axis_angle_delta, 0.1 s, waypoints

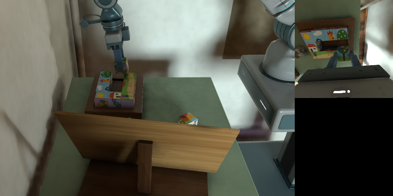R 626 -7 112, -16 0 -99, -7 -100 1, 39. Camera 614 897 612, -7 -81 -58, -100 7 3

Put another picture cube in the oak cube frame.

position: 1.4 0.1 0.0; rotation: 0.45 0.29 -0.85 1.1; gripper: 2.9
